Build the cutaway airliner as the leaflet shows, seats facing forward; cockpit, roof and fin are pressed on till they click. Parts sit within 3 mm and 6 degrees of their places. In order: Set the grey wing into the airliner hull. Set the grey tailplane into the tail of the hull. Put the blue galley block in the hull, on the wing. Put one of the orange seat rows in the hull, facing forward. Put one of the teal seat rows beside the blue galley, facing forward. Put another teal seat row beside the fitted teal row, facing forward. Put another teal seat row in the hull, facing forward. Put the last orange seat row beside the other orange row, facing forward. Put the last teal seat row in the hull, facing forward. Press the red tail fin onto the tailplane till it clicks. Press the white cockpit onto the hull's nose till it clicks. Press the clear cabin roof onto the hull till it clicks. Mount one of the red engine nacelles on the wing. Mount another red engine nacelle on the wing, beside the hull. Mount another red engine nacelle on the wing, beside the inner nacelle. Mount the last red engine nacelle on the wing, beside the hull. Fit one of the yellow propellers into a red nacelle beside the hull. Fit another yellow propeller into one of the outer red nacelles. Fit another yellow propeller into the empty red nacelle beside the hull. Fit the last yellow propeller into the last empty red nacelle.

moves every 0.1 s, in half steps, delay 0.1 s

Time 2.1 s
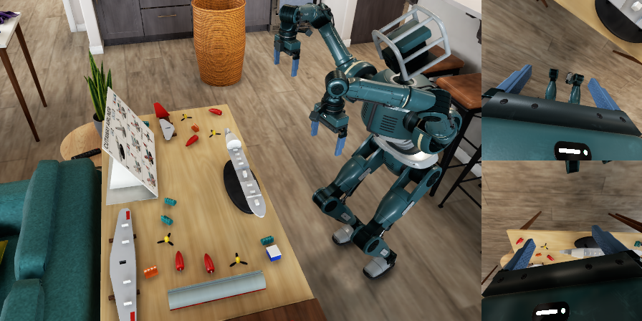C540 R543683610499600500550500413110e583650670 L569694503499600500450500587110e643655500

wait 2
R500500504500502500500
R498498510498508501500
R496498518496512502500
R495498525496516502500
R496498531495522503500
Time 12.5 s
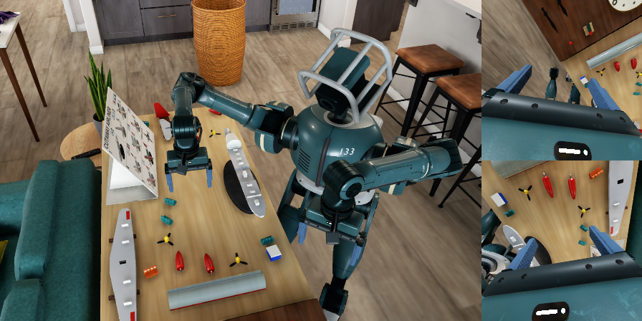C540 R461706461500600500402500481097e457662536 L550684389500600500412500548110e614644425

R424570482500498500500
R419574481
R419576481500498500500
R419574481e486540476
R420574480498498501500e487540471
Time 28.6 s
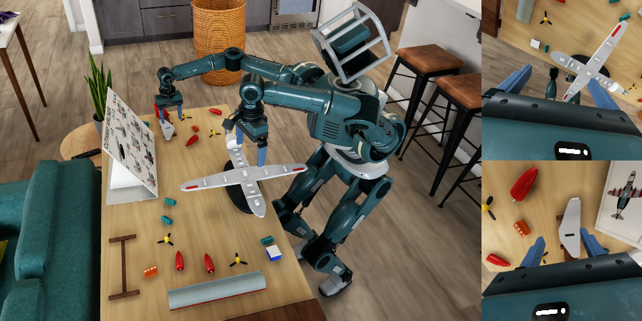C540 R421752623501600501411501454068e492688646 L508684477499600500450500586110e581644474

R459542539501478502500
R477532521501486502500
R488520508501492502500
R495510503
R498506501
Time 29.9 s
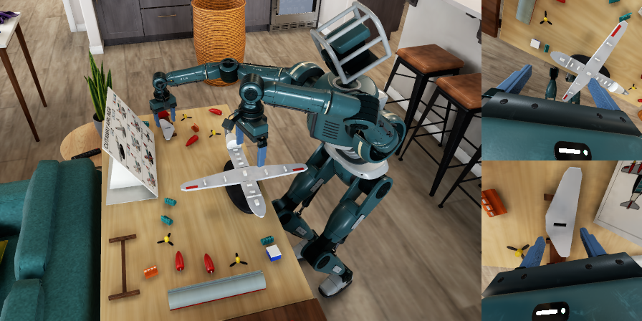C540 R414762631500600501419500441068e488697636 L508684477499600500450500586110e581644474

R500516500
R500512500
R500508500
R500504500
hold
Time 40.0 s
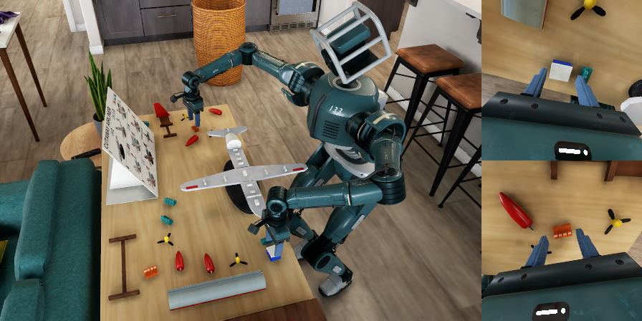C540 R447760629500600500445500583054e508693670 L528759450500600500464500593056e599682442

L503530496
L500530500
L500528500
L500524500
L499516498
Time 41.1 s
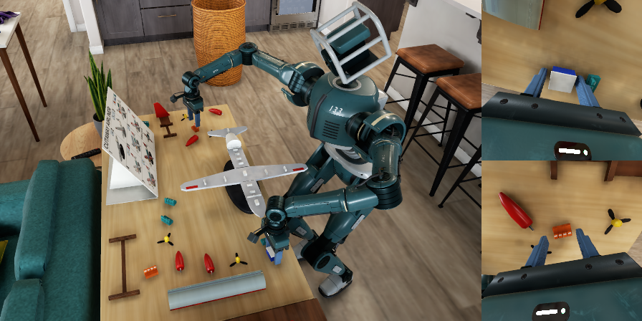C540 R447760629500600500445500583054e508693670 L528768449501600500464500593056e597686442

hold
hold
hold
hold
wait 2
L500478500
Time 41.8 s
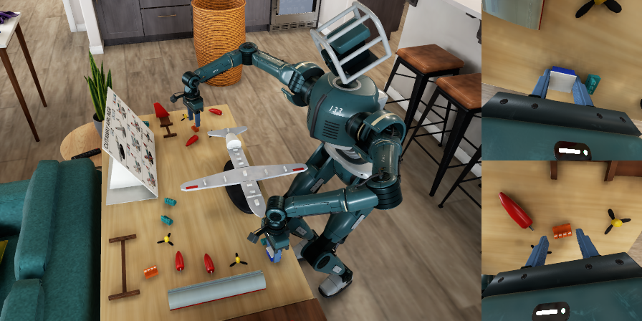C540 R447760629500600500445500583054e508693670 L528768449501600500464500593040e597686442

L499454503
L497424508
L495406516
L490396530e502450513
L485396546500502500500
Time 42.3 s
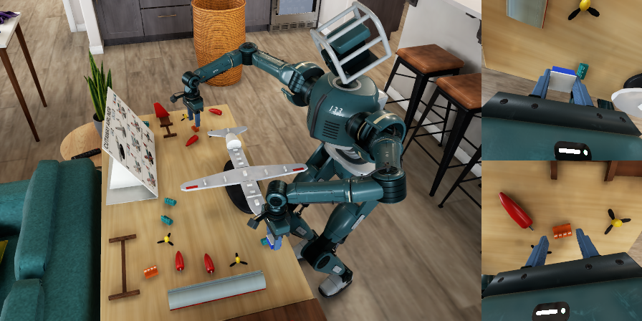C540 R447760629500600500445500583054e508693670 L527751451500600500464500593040e599681442

L480406566500504500500
L474424582500504500500
L470444596500504500500
R500500500 L467462607500504500500e447466536
L465480612501504502500e440472541
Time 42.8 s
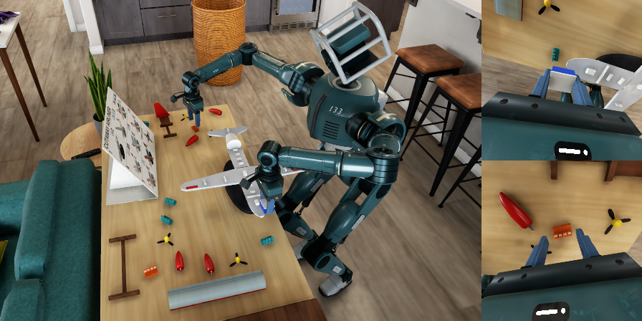C540 R447760629500600500445500583054e508693670 L521731471500600500467500594040e593670448

L463494613501504502500e436480546
L463508613501506502500e432490548
L463516613e429494554
L467524611500504500500e429500558
L466528609500504500500e432506561
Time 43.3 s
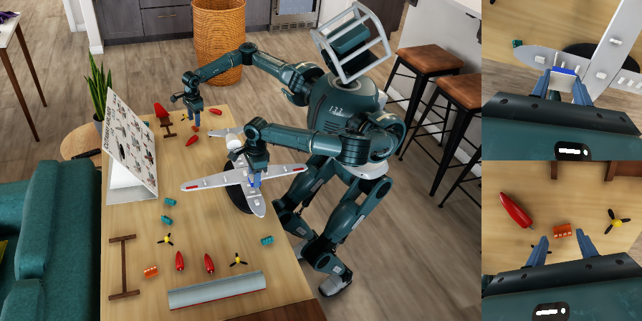C540 R447760629500600500445500583054e508693670 L511731500499600499470500596040e576665460

L470530596501504502500e441510557
Re499492498 L474528578501504502500e453512549
L483520551e470508533
L491514531
L494506514
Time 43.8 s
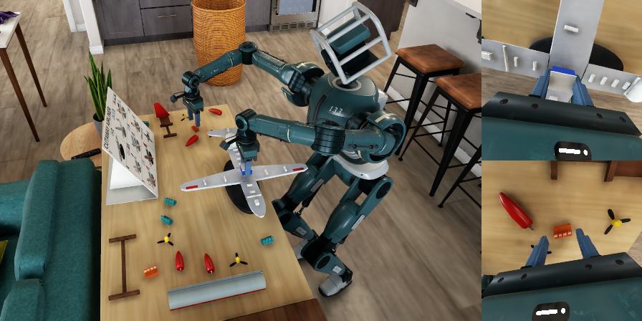C540 R447760629500600500444500583054e508692670 L505738520499600499473500596040e562667473

L497502508
L497502504
hold
L500500500
hold
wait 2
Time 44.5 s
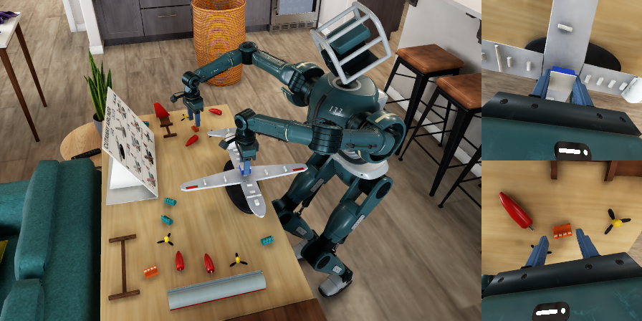C540 R447760629500600500445500583054e508692670 L504738522499600499473500596040e560668475

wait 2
L500502500499502503500
L502506499
L502506499
L500506500
L498506501
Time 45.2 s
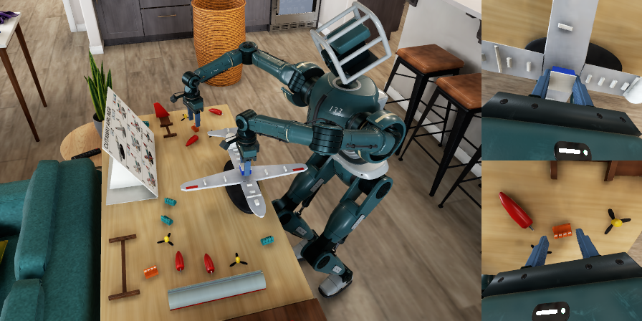C540 R447760629500600500445500583054e508692670 L504739522498600499474500597040e561668475

L500506500
L500506500
L500508500
L500508500
L500508500
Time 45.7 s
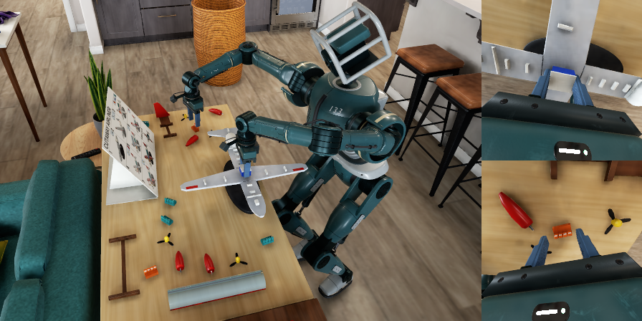C540 R447760629500600500445500583054e508692670 L504741522498600499474500597040e560668475

L500506500
L500504500
hold
hold
L500500500500500500511
hold
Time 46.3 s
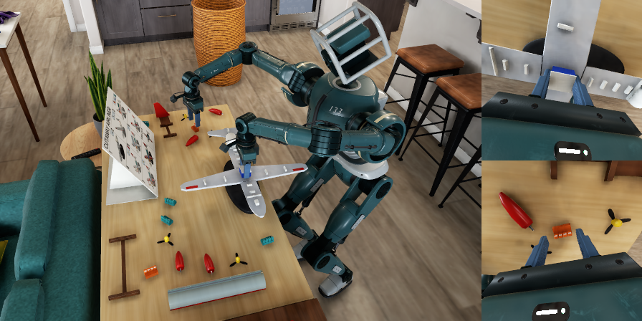C540 R447760629500600500445500583054e508692670 L504742522498600499474500597040e560669475

hold
hold
R500502500 L500494500
R500510500500498500500 L500466500
R501520502 L503438496
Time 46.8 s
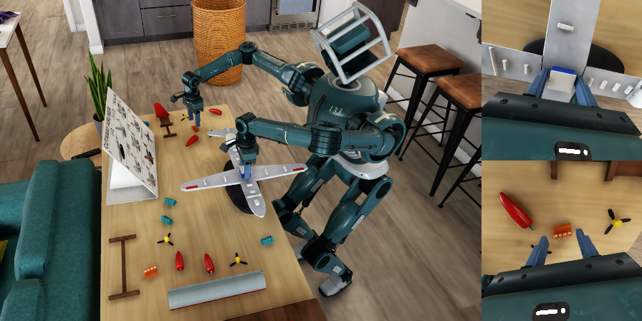C540 R447760629500600500445500583054e508692670 L504742522498600499474500597051e560669475

R501526502 L517444480
R501528502e498514501 L533468459
R500526500 L549482437
R500524500 L560482425500500500477e569484438
R499516498 L567480419501500497500e578486438
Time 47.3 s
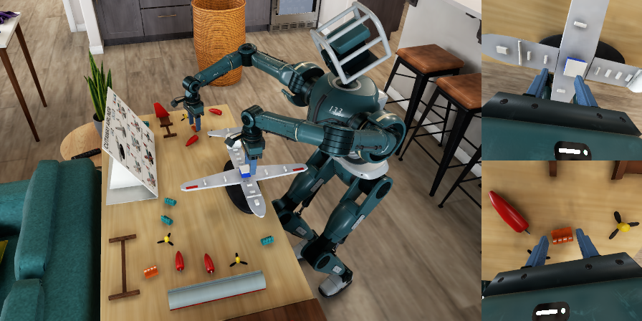C540 R447766629500600500444500583054e508694669 L510731514497600499474500597051e568664468

R500510500 L567480419
L566480417
L565480420
L552482435
L539488453e554502477
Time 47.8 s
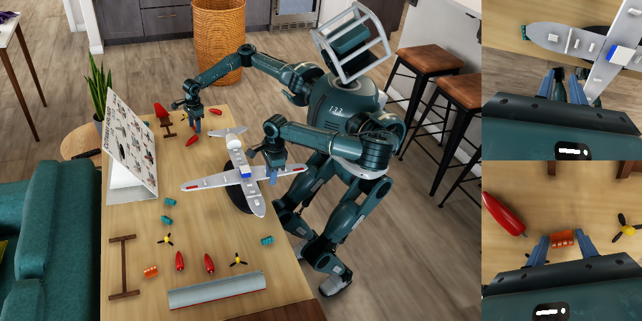C540 R447768629500600500444500583054e507694669 L528726494498600500474500597028e590663452

L520494474
hold
hold
R500500500500500500474
hold
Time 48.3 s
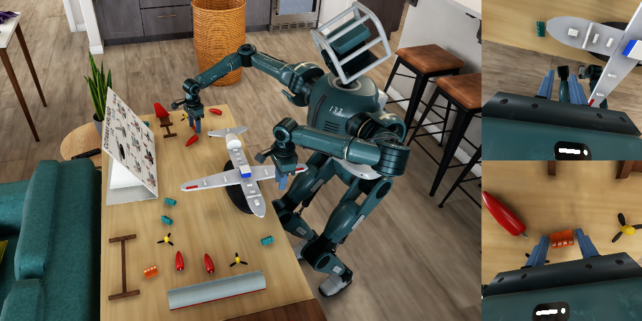C540 R447768629500600500444500583054e508695669 L533724487498600500474500597028e598664449

hold
hold
hold
hold
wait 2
R501480497 L504488491
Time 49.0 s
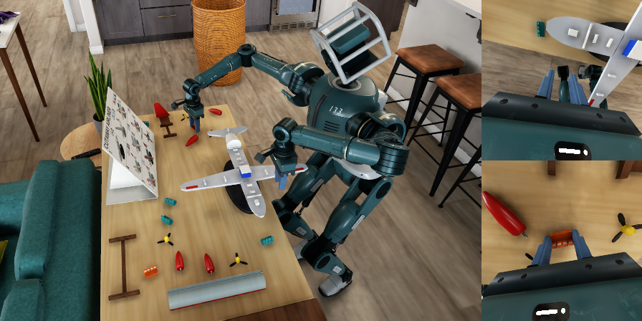C540 R447768629500600500444500583039e508695669 L533724487499600500474500597028e598664449

R504456494500498500500 L512472480
R510428479500494500500 L520452468
R519416461500490500500 L524440459
R528416441500484500500 L527434452
R537424423500480500500 L528430450e543490496
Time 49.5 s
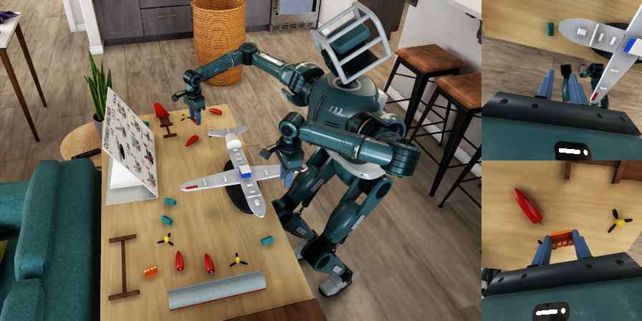C540 R449753623499600500440500580039e508693670 L537714480498600500474500597028e604663448

R543436413502476499500 L527436455e538488499
R547446407502474499500 L522448464e528490502
R549456401499474498500e470468459 L516464474
R550462399499474498500e470464455 L509476482
R550470399499472498500e468462446 L504486491
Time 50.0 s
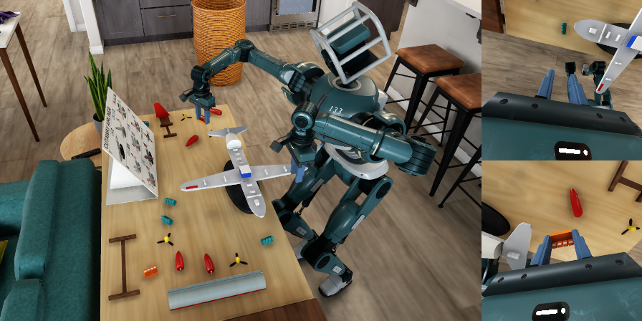C540 R461738599500600500424500565039e503686663 L543701471498600500474500597028e613661447

R549474397500472500500
R550478394500472500500 L500500500
R550482396500472500500
R550486396499470498500
R550486396497470499500e476472418
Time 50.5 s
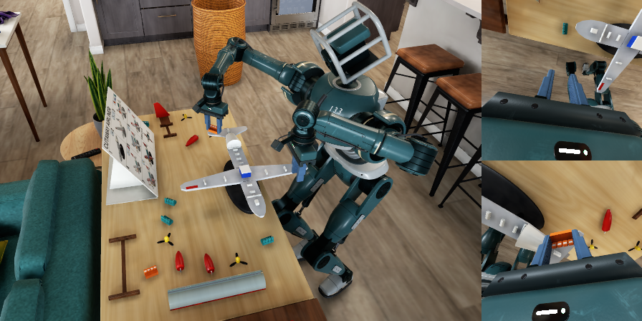C540 R474732572500600501410500543039e495677646 L543699470499600500474500597028e613661447

R551490393497472499500e481470409
R550492394498472501500
R551496393500472500500
R551498393500472500500
R553500392500470500500
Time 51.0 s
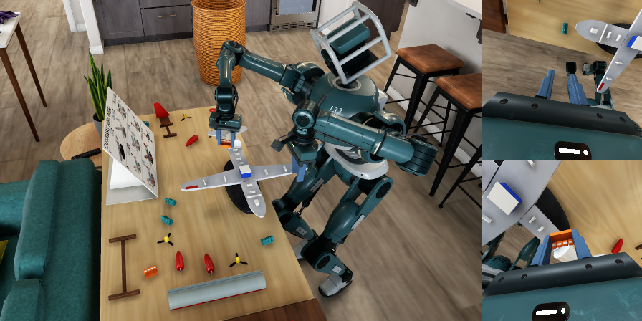C540 R487730545500600500402500519039e490671622 L543700470499600500474500597028e613661447

R550504396498470501500
R550506394497472499500e514498394
R550510394499472498500
R551514393500472500500
R551522398498472501500
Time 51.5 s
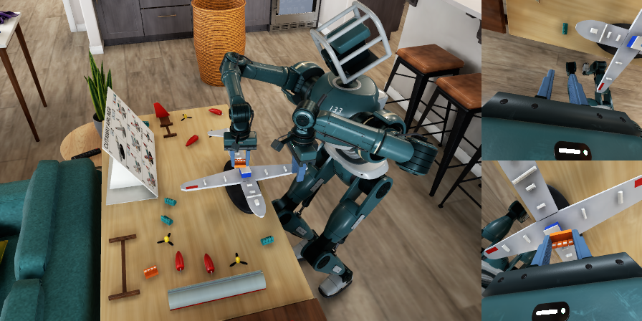C540 R501732517501600500400501492039e492671594 L543699470499600500474500597028e613661447

R542526414498476501500
R534528429498480501500
R519526454498488501500
R511522477500494500500
R503514492500498500500
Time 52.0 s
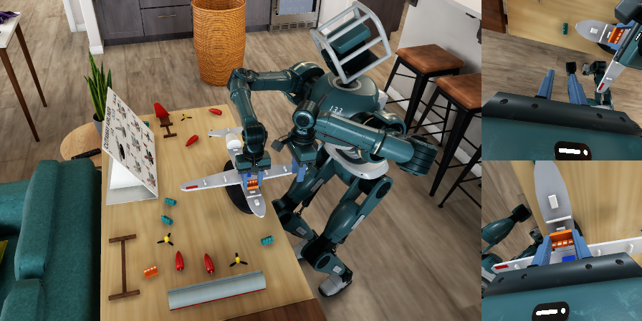C540 R510738499500600500403500476039e500676573 L543700470499600500474500597028e613661447

R501508497
R499504498
R500502500
hold
R500500500
hold
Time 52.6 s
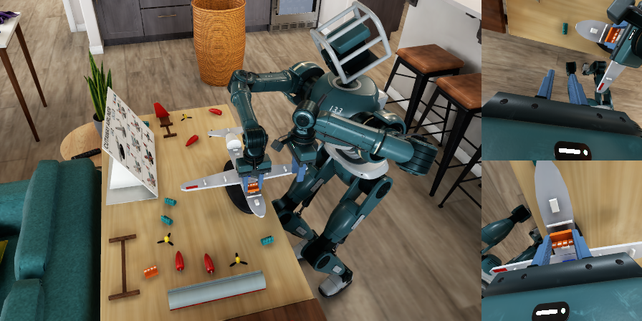C540 R510740498500600500403500475039e500678572 L543700470499600500474500597028e613661447

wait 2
R500502500
R500504500
R500506500
R500508500
hold
R500506500
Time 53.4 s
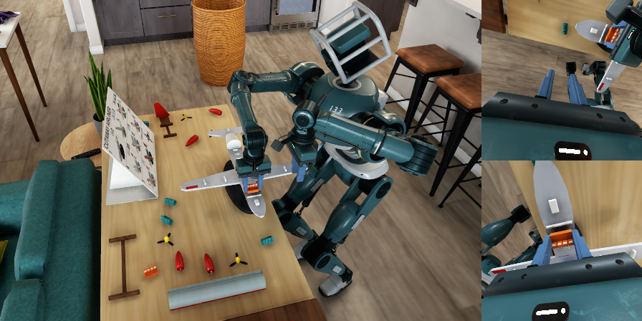C540 R510741498500600500403500475039e500678572 L543700470499600500474500597028e613661447

R500506500
R500508500
R500508500
R500508500
hold
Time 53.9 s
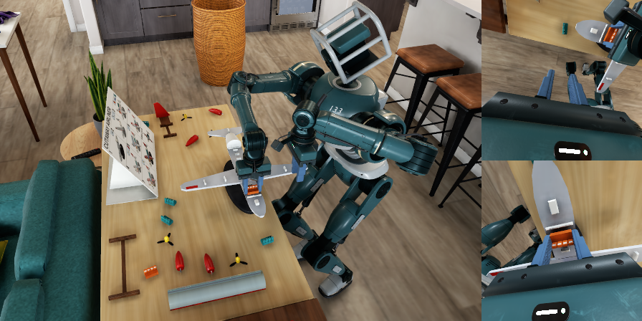C540 R510743498500600500403500475039e500679572 L543700470499600500474500597028e613661447

hold
R500502500500500500511
hold
hold
hold
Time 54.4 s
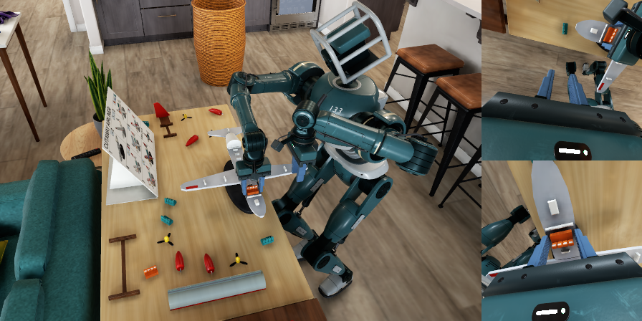C540 R510743498500600500403500475050e500679572 L543700470499600500474500597028e613661447

R500494500
R500464500
R496436502500498500500
R478448514500484500500
R456480529500468500500
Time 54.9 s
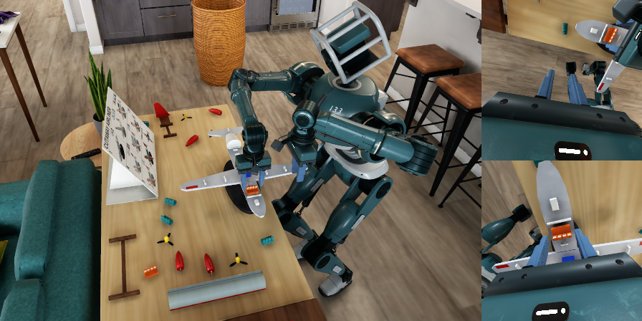C540 R510735498500600500404500473050e501676572 L543699470498600500474500597028e613661447

R430496544500452500500
R416498551500442500504
R410498557500438500500
R408498558500438500500
R408496558500436500500e479506556
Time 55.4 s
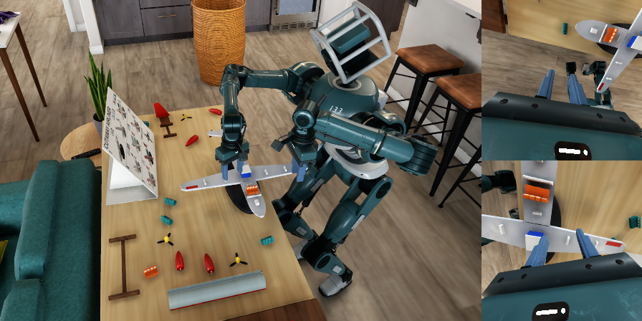C540 R490734511500600500426500433054e494678584 L543700470498600500474500597028e613661447

R410496557500436500500
R409496559500436500500
R409498559502436499500
R408498558500436500500
R412498556500436500500
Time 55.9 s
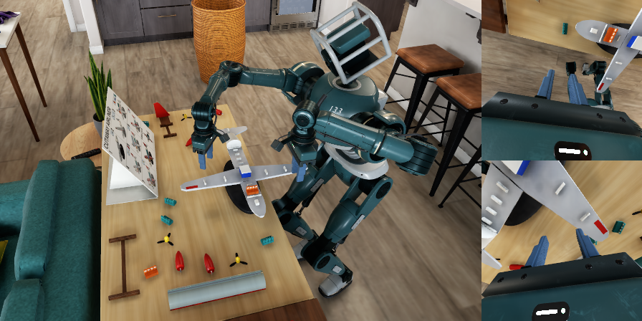C540 R466733526500600500473500404054e489680597 L543699470498600500474500597028e613661447

R410496557501436502500
R412496556501436502500
R420498550500442500500
R434498542500452500500
R452498529500466500500
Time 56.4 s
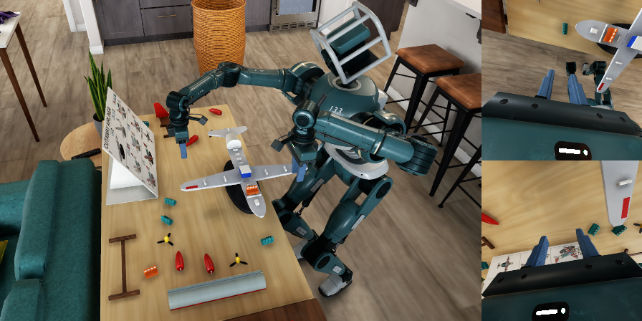C540 R444732540500600500526500403054e487683601 L543699470498600500474500597028e613661447

R468498521501476502500
R484500508
hold
R500500500
R500500500500500500500
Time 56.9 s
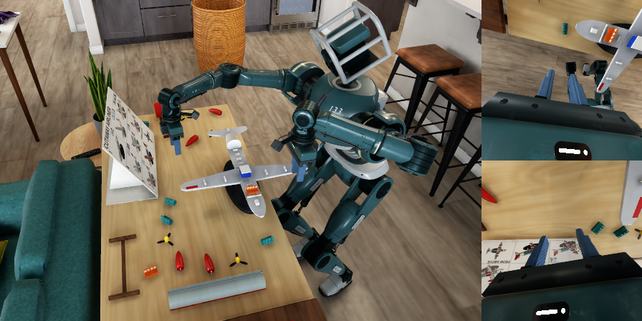C540 R438732544500600500540500408054e487684600 L543700470499600500474500597028e613661447

hold
hold
B500500501
B501497505
B503492514
B505485525
